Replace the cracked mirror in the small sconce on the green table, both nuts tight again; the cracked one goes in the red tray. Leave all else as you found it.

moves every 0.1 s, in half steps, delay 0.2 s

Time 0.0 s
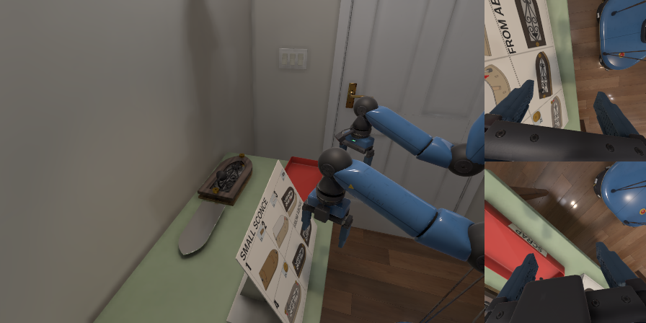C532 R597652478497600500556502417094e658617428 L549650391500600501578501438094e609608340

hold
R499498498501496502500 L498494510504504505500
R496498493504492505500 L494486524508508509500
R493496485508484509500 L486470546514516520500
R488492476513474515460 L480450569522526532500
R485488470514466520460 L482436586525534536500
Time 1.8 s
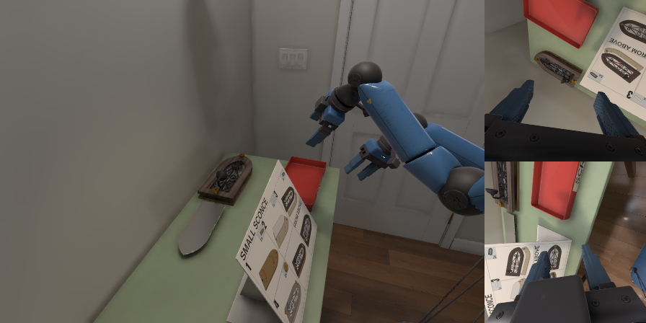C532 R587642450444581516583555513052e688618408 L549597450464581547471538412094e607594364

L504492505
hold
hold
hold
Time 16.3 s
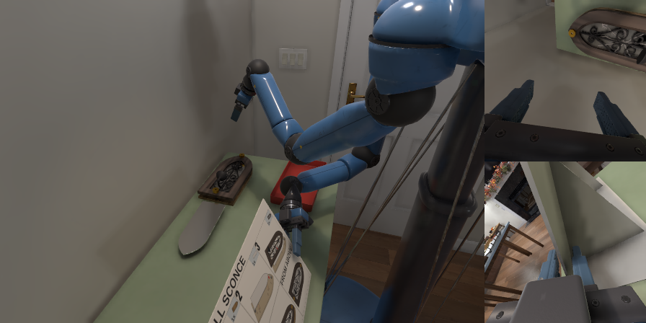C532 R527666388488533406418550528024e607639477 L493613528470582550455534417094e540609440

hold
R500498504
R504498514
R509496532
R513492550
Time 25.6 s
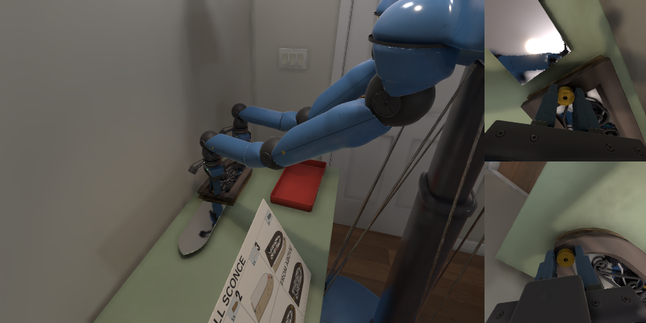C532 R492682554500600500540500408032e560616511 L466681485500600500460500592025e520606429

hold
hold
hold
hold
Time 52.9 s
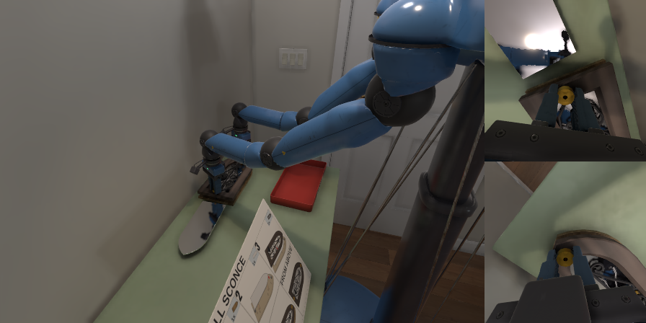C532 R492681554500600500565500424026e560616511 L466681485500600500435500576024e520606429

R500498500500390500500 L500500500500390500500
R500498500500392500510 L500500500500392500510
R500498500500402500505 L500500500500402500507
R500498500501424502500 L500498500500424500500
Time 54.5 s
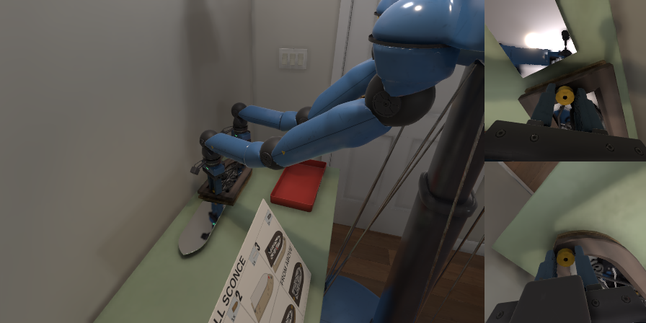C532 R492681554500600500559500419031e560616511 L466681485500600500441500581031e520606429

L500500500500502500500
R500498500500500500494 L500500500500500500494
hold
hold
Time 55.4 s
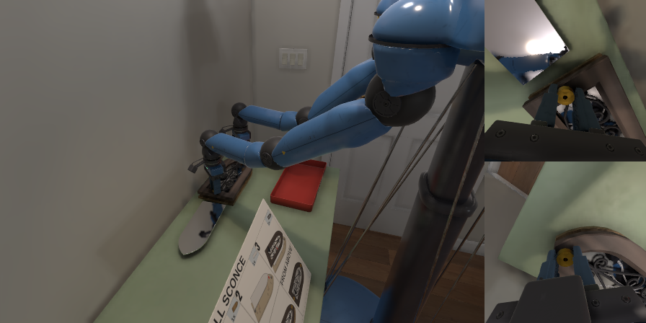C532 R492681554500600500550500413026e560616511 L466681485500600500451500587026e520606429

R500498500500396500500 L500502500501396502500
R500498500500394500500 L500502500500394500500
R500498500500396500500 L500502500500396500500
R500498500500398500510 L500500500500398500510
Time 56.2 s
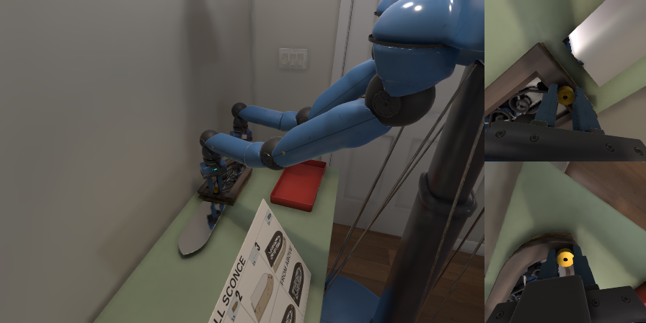C532 R493681554500600500593500536026e560616511 L466680485500600500406500465026e520606429

R500500500500590500500 L500498500500590500500
R500500500500606500500 L500498500500606500500
R502500499500610500500 L500500500500610500500
R502500499500610500500 L500498500500610500500
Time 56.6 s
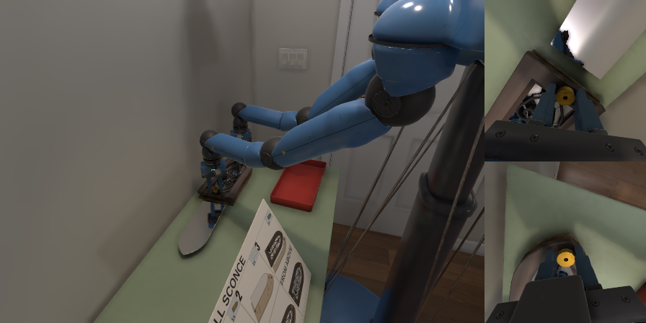C532 R492681554500600500600500502031e560616511 L466681485500600500400500499031e520606429

R502498499500610500500 L500498500500610500500
R500498500500606500490 L502500499500606500490
R500500500500598500500 L500500500500598500500
R500500500501576502500 L500500500500576500500
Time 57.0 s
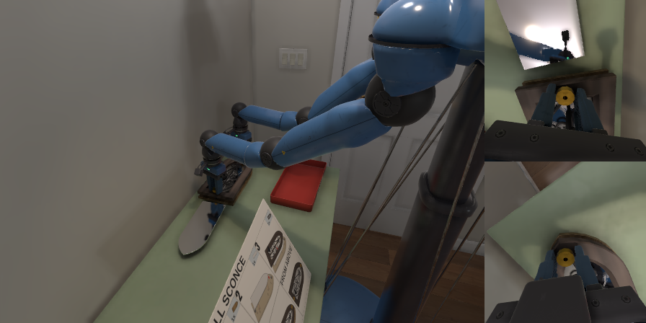C532 R493681554500600500568500427031e560616511 L466681485500600500432500573031e520606429

R500500500501514502500 L500498500500514500500
R502500499500448500500 L500498500501448502500
R500500500500410500500 L500498500500410500500
R500500500500396500500 L500498500500396500494
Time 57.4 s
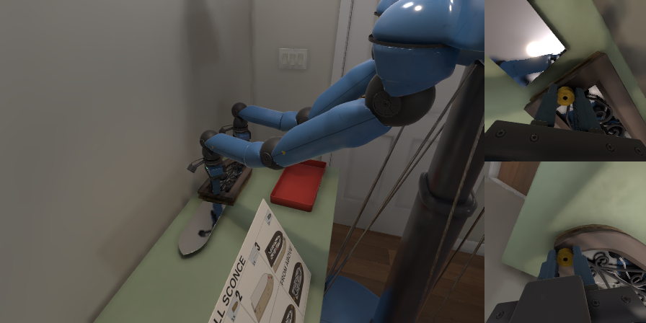C532 R492681554500600500543500410026e560616511 L466681485500600500457500590026e520606429

R500500500500392500495 L500498500500392500500
R500500500500390500500 L500498500500390500500
R500500500500390500500 L500498500500390500500
R500500500500392500510 L500498500500392500510
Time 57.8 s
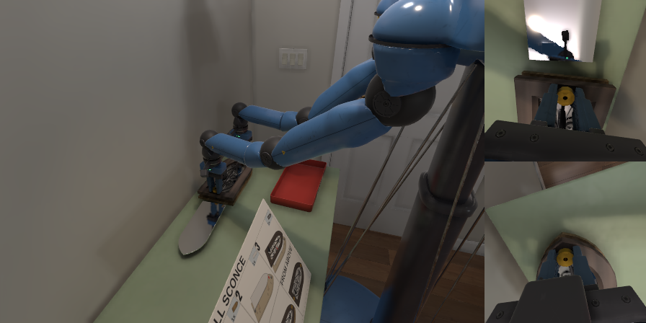C532 R492681554500600500590500457025e560616511 L466681485500600500410500543026e520606429

R500500500500402500506 L500498500500402500505
R500500500500424500500 L500498500500424500500
R500498500500484500500 L500498500500484500500
R500498500500548500500 L502500499500548500500
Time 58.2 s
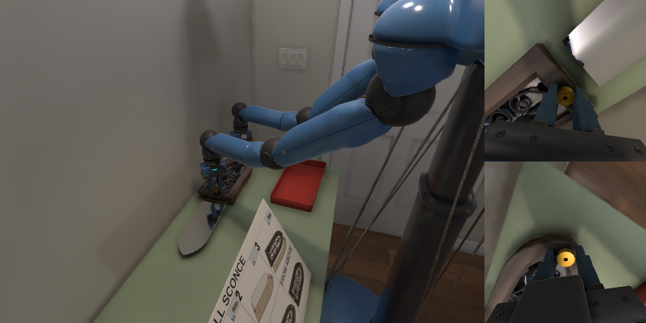C532 R492681554500600500591500541035e560616511 L466681485500600500409500459027e520606429

R502500499500586500500 L502500499500586500500
R502500499500600500500 L502500499500600500500
R500500500500604500500 L500498500500604500500
R500498500500604500500 L500500500500604500500
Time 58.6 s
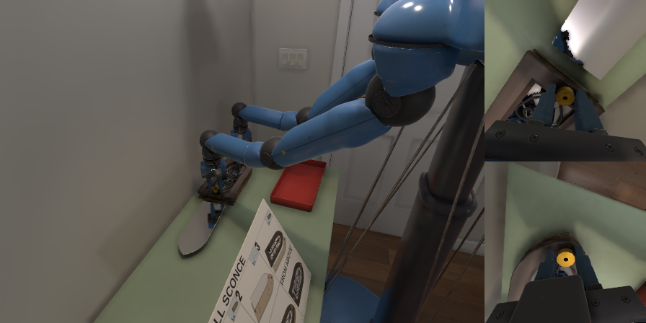C532 R493681554500600500600500504031e560616511 L466681485500600500400500496031e520606429

R500498500500604500500 L500500500500604500500
R500500500500602500489 L502500499500602500490
R500500500500594500500 L502498499500594500500
R502498499500578500500 L500498500500578500500
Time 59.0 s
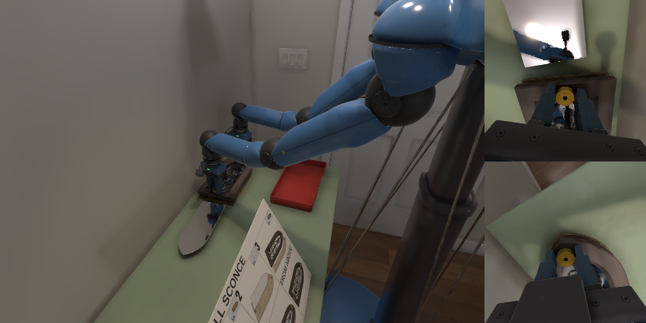C532 R492681554500600500573500432031e560616511 L466681485500600500427500569031e520606429

R502498499500546500500 L500500500500546500500
R500498500500516500500 L500500500500516500500
hold
R500498500500500500494
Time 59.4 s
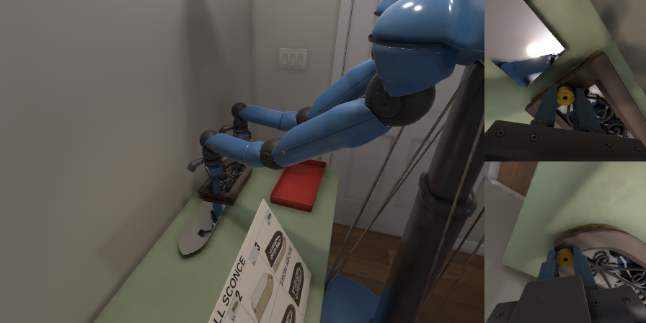C532 R492681554500600500534500406026e560616511 L466681485500600500466500594026e520606429

L502500499500500500494
hold
hold
R500498500500466500500 L500500500500466500500
R500498500500430500500 L500500500500432500500
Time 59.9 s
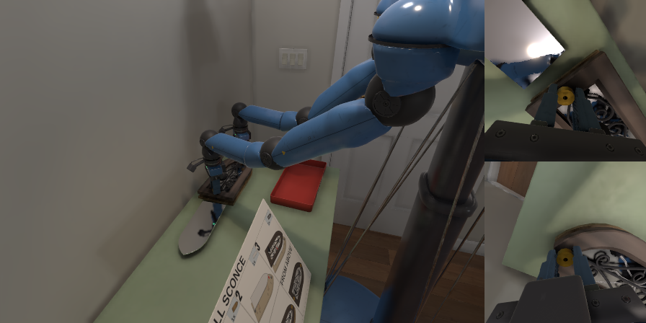C532 R492681554500600500534500406026e560616511 L466681485500600500467500594026e520606429

R500498500500410500500 L500500500501412502500
R500498500500402500500 L500500500501400502500
R500498500500398500500 L502500499500396500500
R500498500500396500500 L502500499500396500500
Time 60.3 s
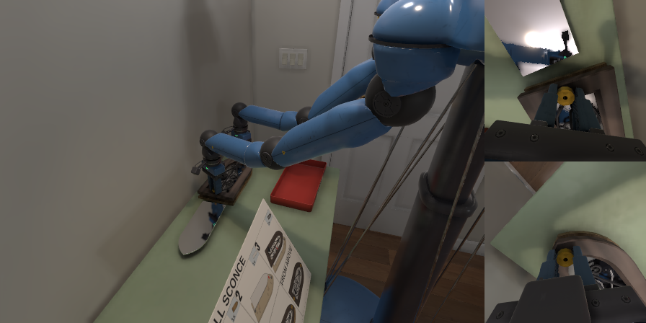C532 R492681554500600500571500429026e560616511 L466681485500600500430500572026e520606429

R500498500500394500500 L500500500500396500500
R500498500500396500510 L500500500500396500510
R500498500500406500505 L500500500500406500505
R500498500500428500500 L500500500500426500500
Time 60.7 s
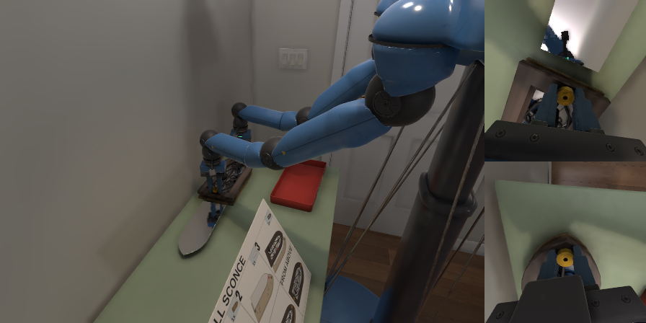C532 R493681554500600500600500501026e560616511 L466681485500600500400500500026e520606429

R500498500500490500500 L500498500501488502500
R500500500500552500500 L500498500501552502500
R502500499500588500500 L502500499500590500500
R502500499500604500500 L500498500500606500500
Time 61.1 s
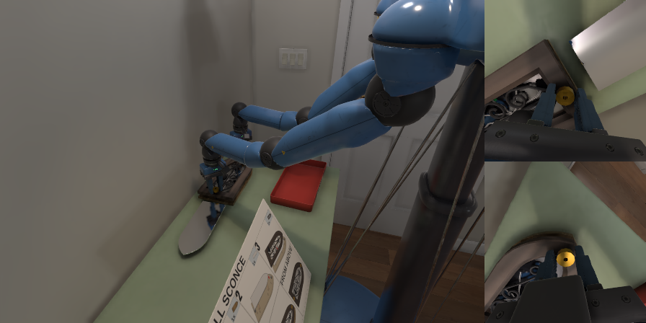C532 R492680554500600500590500543033e560616511 L465681485500600500410500457031e521606429

R502500499500610500500 L500498500500608500500
R500500500500610500500 L500500500500610500500
R500500500500610500500 L500500500500610500500
R500498500500608500490 L500498500500608500490
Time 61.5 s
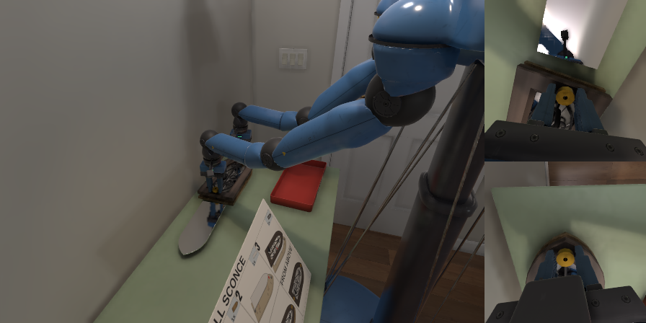C532 R492681554500600500596500471031e560616511 L466681485500600500404500529031e521607429

R502498499500598500500 L502498499500598500500
R502498499500576500500 L502500499498576501500
R502500499500514500500 L500500500498514501500
R500500500500448500500 L500498500500448500500
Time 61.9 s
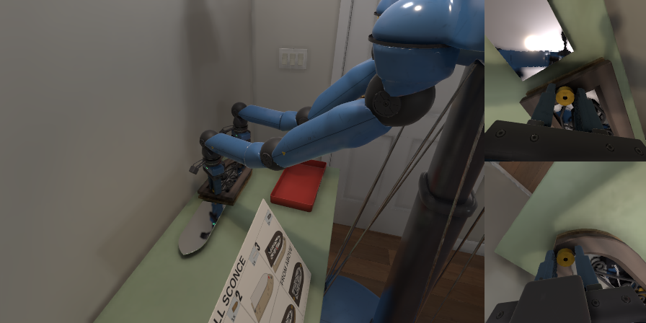C532 R492680554500600500546500411031e560616511 L466680485500600500454500589031e521606429

R500500500500410500500 L500498500500410500500
R500500500500396500494 L500498500500396500494
R500500500500392500500 L500498500500392500500
R502500499500390500500 L500498500500390500500
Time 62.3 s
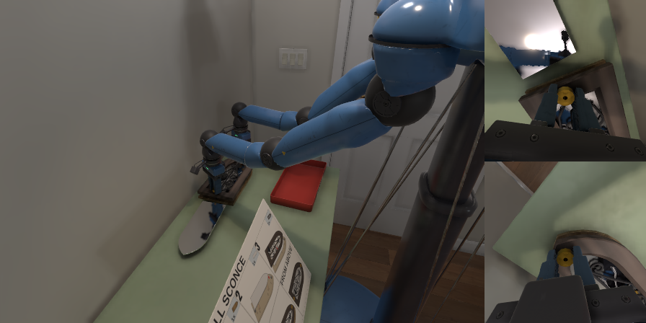C532 R492680554500600500565500424026e560616511 L466681485500600500435500576026e520606429

R502500499500390500500 L500498500501390502500
R500500500500392500510 L500498500501392502510
R500500500500402500505 L502500499500402500505
R500500500500424500500 L500500500500424500500
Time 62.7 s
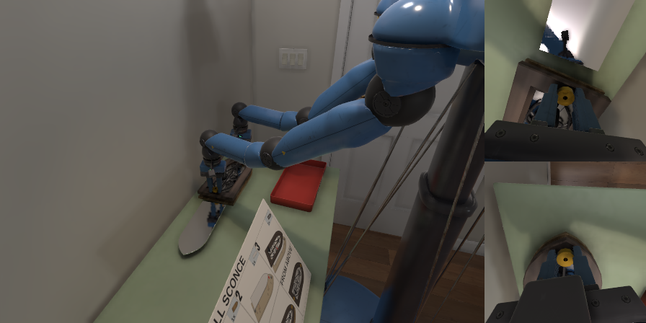C532 R493680554500600500599500487026e560616511 L466680485500600500401500513026e521606429

R500500500500484500500 L500500500500484500500
R500498500500548500500 L500498500500548500500
R500498500500586500500 L502498499500586500500
R500498500500600500500 L502500499500600500500
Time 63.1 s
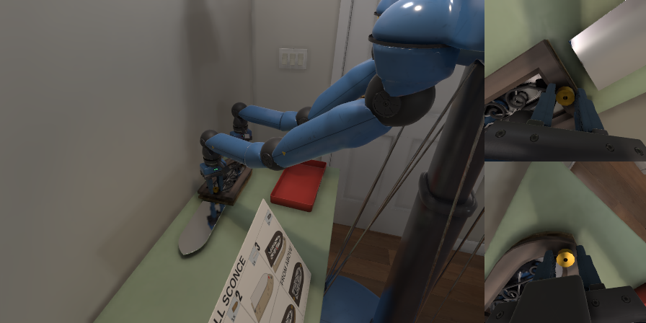C532 R492681554500600500590500544031e560616511 L466681485499600500410499456031e521606429

R502498499500604500500 L500500500499604498500
R502500499500604500500 L500498500499604498500
R500500500500604500500 L500498500500604500500
R500500500500602500490 L502502499500602500490
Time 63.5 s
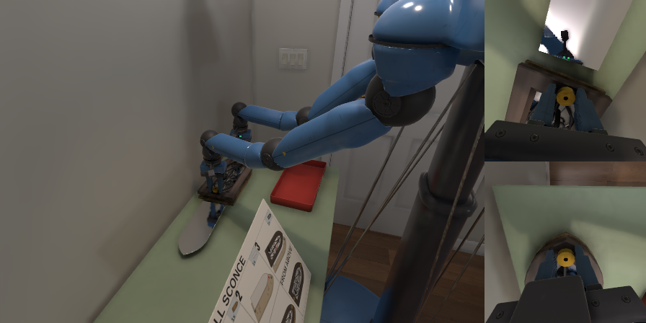C532 R492680554500600500597500475031e560616511 L466681485500600500403500526031e520606429

R500498500500594500500 L500500500500594500500
R502500499500578500500 L500498500500578500500
R500500500500546500500 L500498500500546500500
hold
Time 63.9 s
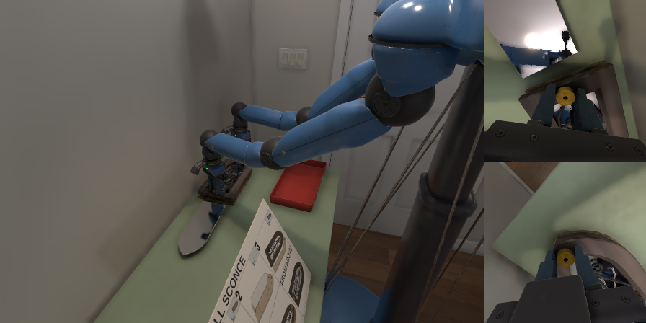C532 R492680554500600500552500415031e560616511 L466681485500600500448500585031e520606429

hold
L500500500500500500494
R500498500500500500494
hold
hold
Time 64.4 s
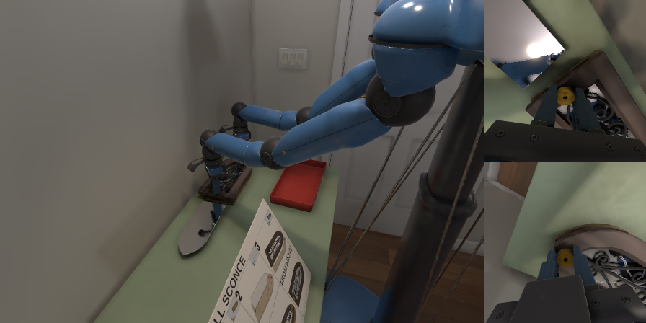C532 R492680554500600500534500406026e560616511 L466680485500600500467500594026e520606429

hold
hold
L502502499
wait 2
R500500500501466502500 L502502499500466500500
R500500500501432502500 L502502499500432500500
R500500500500412500500 L500502500500412500500
R500500500500402500500 L500502500500400500500
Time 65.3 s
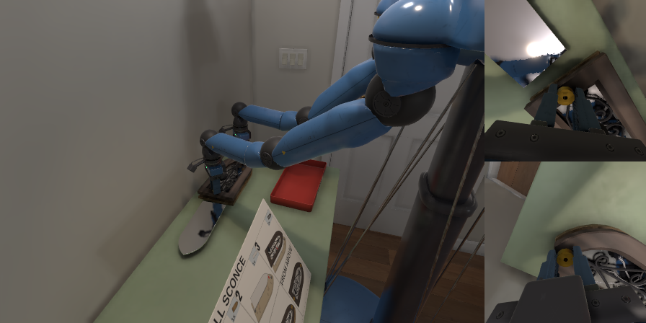C532 R492680554500600500544500410026e560616511 L466680485500600500457500590026e520606429

R500500500500396500500 L500502500500394500500
R500500500500396500500 L500502500500394500500
R500498500502396499500 L500502500500394500500
R500498500502398499510 L500502500500396500510
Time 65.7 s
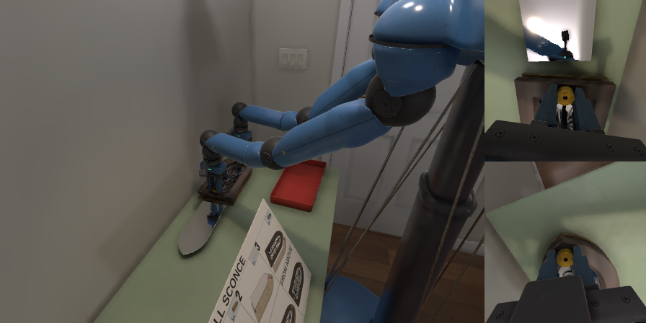C532 R492680554500600500588500452026e560616511 L466680485500600500412500548026e520606429

R499500498500406500505 L500502500500406500505
R500500500500426500500 L500502500500426500500
R500500500500488500500 L502500499500488500500
R502500499500552500500 L500498500501552502500
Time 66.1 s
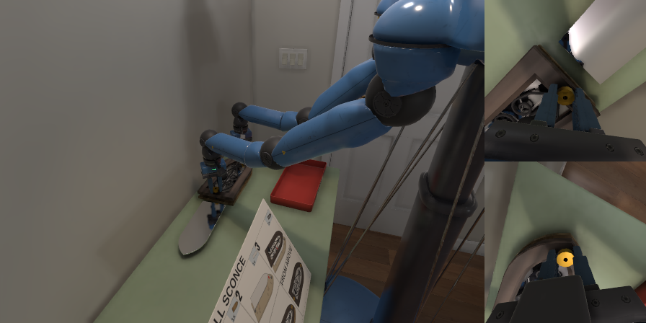C532 R492680554500600500593500536029e560616511 L466680485500600500406500465028e520606429

R502498499500590500500 L500500500500590500500
R500498500500606500500 L502498499500606500500
R500498500500608500500 L500498500500608500500
R500500500498610501500 L500500500500608500500
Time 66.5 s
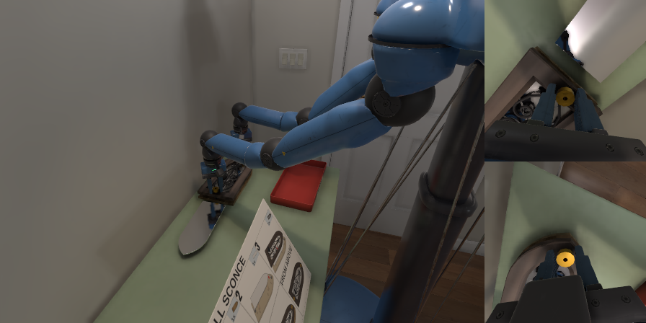C532 R493680554500600500599500512031e560617511 L466681485500600500401500489031e520606429

R500500500498610501500 L500498500500610500500
R500500500500608500490 L502500499500608500490
R502500499500598500500 L500500500500598500500
R502498499500576500500 L500500500500576500500
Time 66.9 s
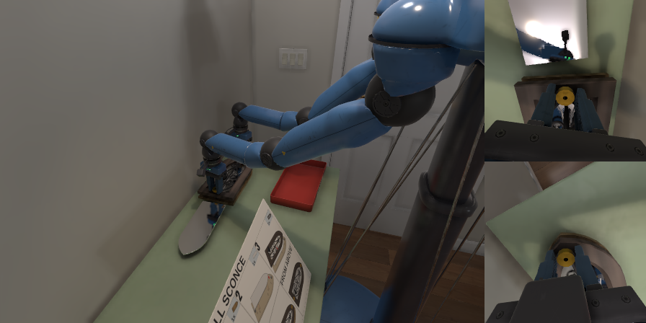C532 R492680554500600500576500435031e560616511 L466681485500600500425500566031e521606429

R500498500500514500500 L500498500500514500500
R500498500500450500500 L500498500500452500500
R500500500500422500494 L500498500500422500494
R502500499500418500490 L502498499500416500490
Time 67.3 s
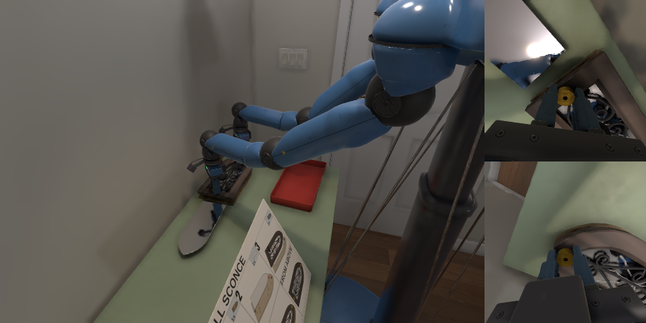C532 R492680554500600500537500407026e560616511 L466681485500600500463500593025e520606429

R502498499500418500500 L502498499500418500500
R500498500500424500500 L500498500500424500500
R500494500500454500500 L500494500500454500500
R500490500500484500500 L500492500500484500500
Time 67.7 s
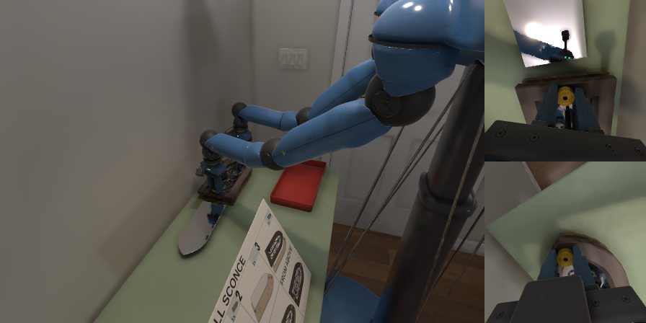C532 R493680554500600500584500445025e560616511 L466681485500600500416500555025e521606429

L502494499
hold
hold
L500498500
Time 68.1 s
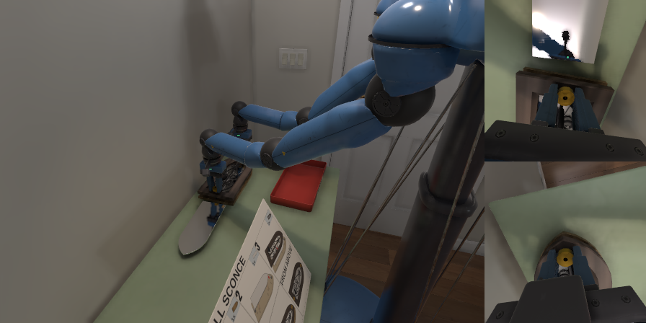C532 R492679554500600500593500464025e560616511 L466680485500600500407500536025e521606429

hold
hold
L500498500
hold
L500498500
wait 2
R502492499 L500492500
R502482499 L501484497
R505470497 L506472490
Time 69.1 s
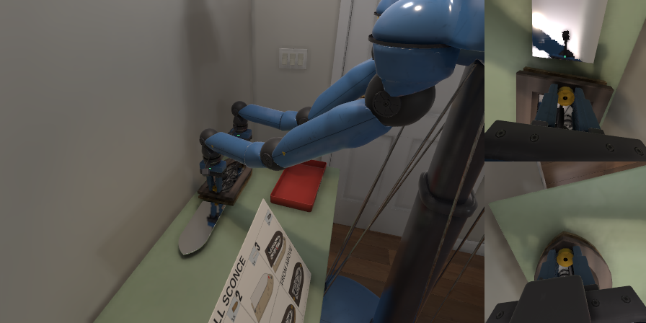C532 R492679554500600500593500464025e560616511 L466679485500600500407500536025e521606429

R516460495 L514462480500498500500
R533458490 L531458466
R554462485 L551460456500498500500
R573478478 L573474459
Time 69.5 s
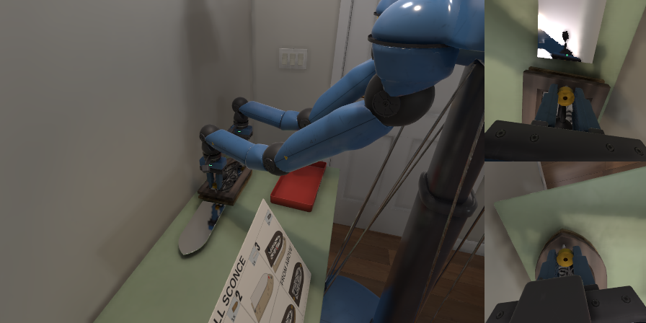C532 R494673553500600500593500464025e561618510 L467674483500600500407500536025e523611426

R586498472 L588488469
R592520471 L592508483497502499500
R587536474 L589526494
R570550477 L572548499
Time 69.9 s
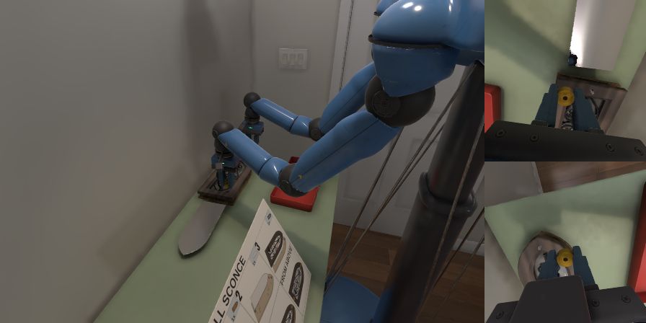C532 R508669549499600500593501464025e573627504 L481667475499600501406499535025e535623417

R550558482 L550566503500502500500
R527562491 L527574503
R510560497 L508574502
R502552499 L500560500
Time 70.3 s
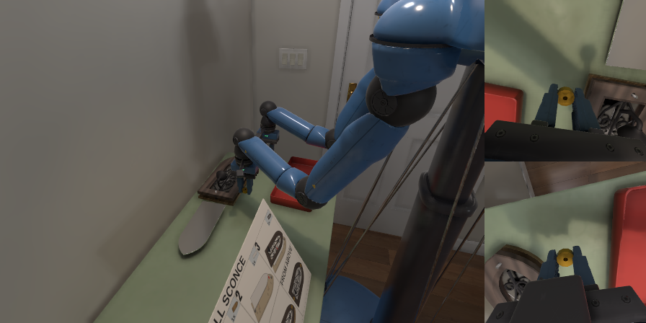C532 R524679544500600500593500464025e587634497 L497677475499600500407499536025e545629412

R500540500 L500542500
R500522500 L500524500
R500510500 L500510500
hold
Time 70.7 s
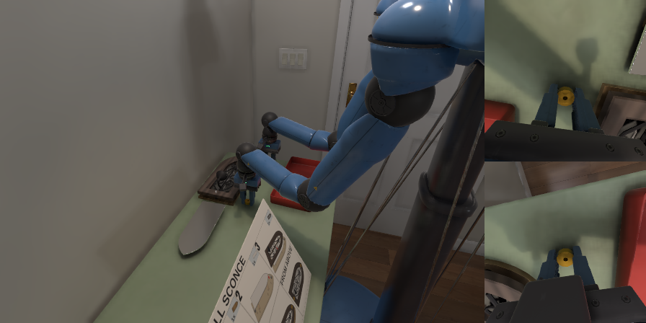C532 R525690544500600500593500464025e589635495 L498691475500600500407500537025e546630411

hold
hold
L500500500
R502500499500500500514 L502500499500500500514
hold
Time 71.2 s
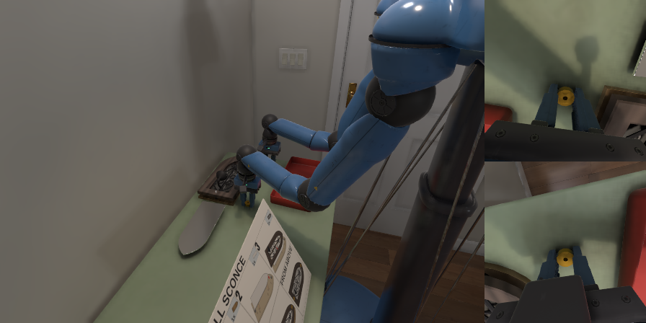C532 R525692544500600500593500464025e589635495 L498692475499600500407499537025e546630411

R500498500
hold
hold
hold
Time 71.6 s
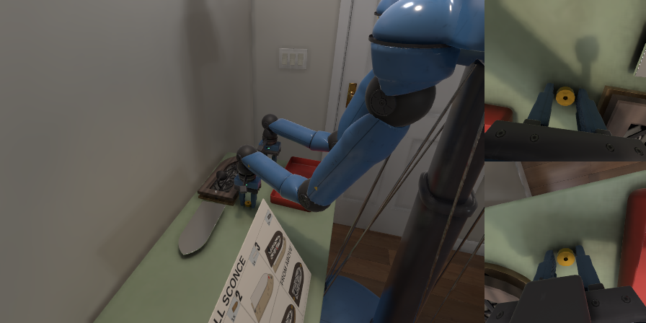C532 R525692544500600500593500464039e589635495 L498692475499600500407499537039e546630411

R502498499 L500498500
R502486499 L500486500
R500472500 L500470500
R498454508504500502500 L498450504500508504500
R497442518507502508540 L493434509501520509519
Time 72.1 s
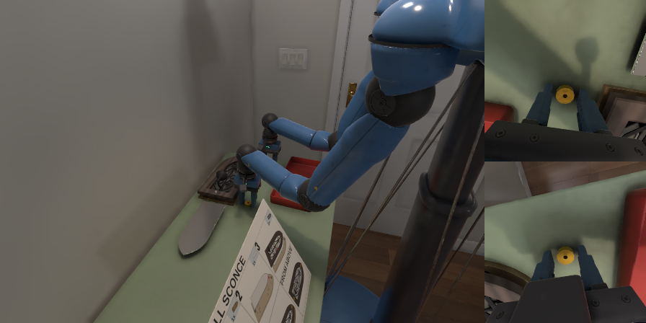C532 R526690544500600500593500464039e589635495 L498690475499600500407499537039e546630411

R494446534513504513540 L491430519500540519500
R491458552517504518540 L488432530500558528500
R491472563522504522540 L488438535497568534500
R492480565524504525536 L488446535493572539500
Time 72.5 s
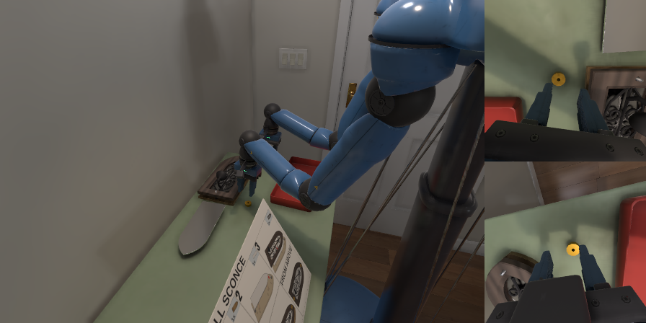C532 R524678549492599507592510462051e590635496 L496676478489599502418490557047e547630412

R493488562525504522500 L485456534488572542500
R496492560524504521500 L480466533483572542500
R499494557524504521500 L468480528480570544500
R502496555523504519500 L455490526476568547500
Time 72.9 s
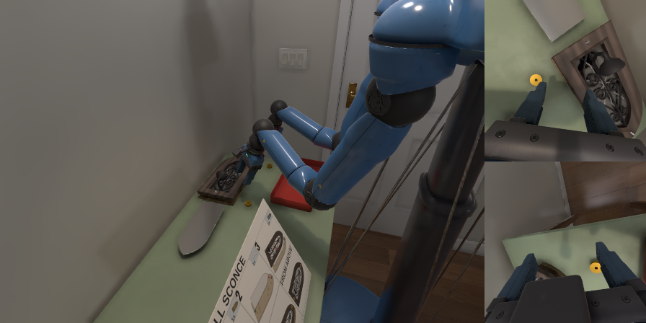C532 R522675563476594525587532463094e593636495 L493665486462592508465478591058e551631413

R505496548521504516500 L447496524474562546500
R508492542517504513500 L445500521476556542500
R507492531513504511500 L455502515482542532500
R505494520509502507500 L470502508487526522500
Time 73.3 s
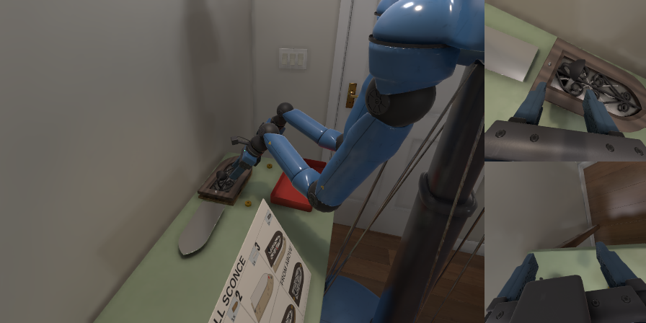C532 R523674575465585539581549467094e597637494 L483663492439578517519494598058e553632412

L486500504493514511500
R501498502503500501500
hold
hold
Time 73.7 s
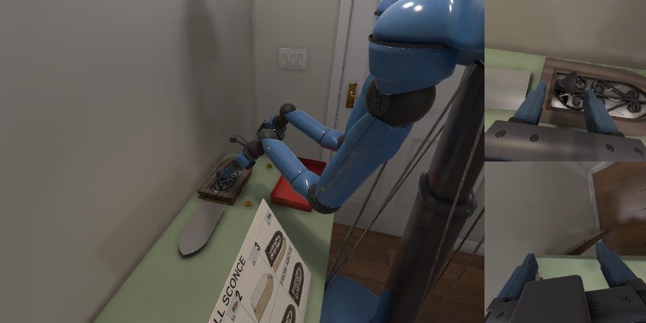C532 R524673579462581544579554469094e598637493 L478663493433571522536506593058e553632410

L494506501
L486514504
L476524507
L467532510501500502500
